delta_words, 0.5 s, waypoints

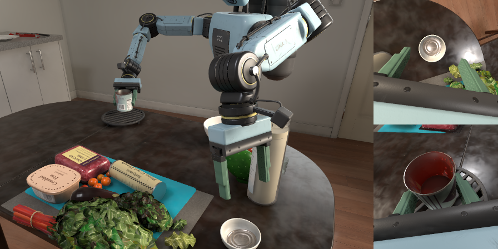R -260 407 1077, -2 47 -88, -100 0 2, 64. L 112 324 425, 13 96 -23, -85 -1 -52, 88. Camera 483, 0 43 90, 100 0 0

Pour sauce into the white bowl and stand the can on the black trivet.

R down 22 away 1 close 10 L right 0
